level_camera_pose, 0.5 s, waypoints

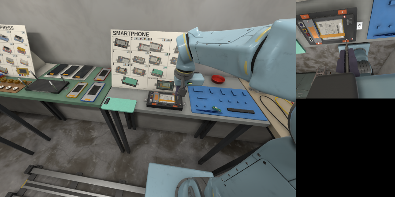R 131 325 349, 0 100 0, 100 0 -2, 7. Base. Head 8 46. Camera 427, 0 72 70, 100 0 0
R533581337500600500600500498007 B500500500 E500500

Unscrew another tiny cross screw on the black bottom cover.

R533581338501600500554499416000 B500499500
